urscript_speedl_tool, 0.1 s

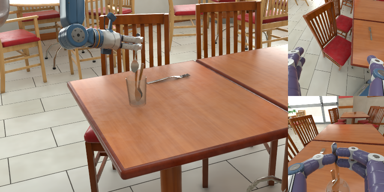R -35 318 1248, 81 24 54, 56 0 -83, 0, tips 0 -9 128, 12 8 131, -12 8 131. L -486 176 1590, 66 65 37, 48 1 -88, 126, tips 0 75 145, 12 -74 147, -12 -74 147. Camera 1289, -2 38 92, 100 5 0

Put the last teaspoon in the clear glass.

speedl(in_tool([0.000, 0.000, 0.000, 0.00, 0.00, 0.00]), a=5) # right
rq_move(255) # right
set_thumb([0.000, 0.000, 0.000]) # right
set_index([0.000, 0.000, 0.000]) # right
set_middle([0.000, 0.000, 0.000]) # right
speedl(in_tool([0.000, 0.000, 0.000, 0.00, 0.00, 0.00]), a=5) # left
rq_move(0) # left
set_thumb([0.000, 0.000, 0.000]) # left
set_index([0.000, 0.000, 0.000]) # left
set_middle([0.000, 0.000, 0.000]) # left
